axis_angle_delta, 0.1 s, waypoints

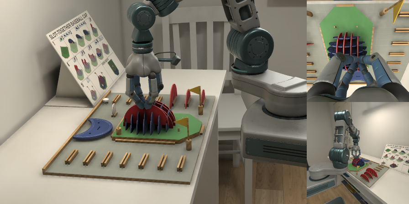R 461 129 873, 1 0 -100, 56 83 1, 6, tips 0 -13 156, 12 0 156, 0 12 156, -13 0 156. Base. Camera -162 1407 1426, 39 -84 -36, -91 -41 -5

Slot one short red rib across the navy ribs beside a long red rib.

position: 0.0 0.0 0.0; rotation: -0.25 0.67 0.70 0.7; gripper: 0.0; thumb: 0.0 0.1 0.0; index: -0.2 0.0 -0.1; middle: 0.0 -0.3 -0.1; ring: 0.3 0.0 -0.1
base: 0.0 0.0 0.0
